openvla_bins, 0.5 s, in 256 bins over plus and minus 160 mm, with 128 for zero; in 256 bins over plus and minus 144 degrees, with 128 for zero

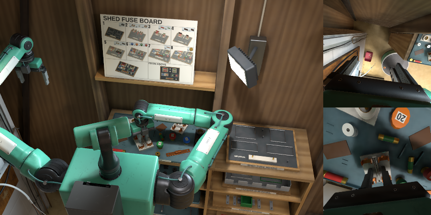R -93 161 1790, 1 72 69, 92 -28 27, 24. L -589 -124 1652, 2 72 69, 99 9 -12, 110. Base. Camera 1387, -2 -72 -69

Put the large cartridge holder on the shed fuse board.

127 129 129 128 128 128 55 128 128 128 128 128 128 255 128 128 128
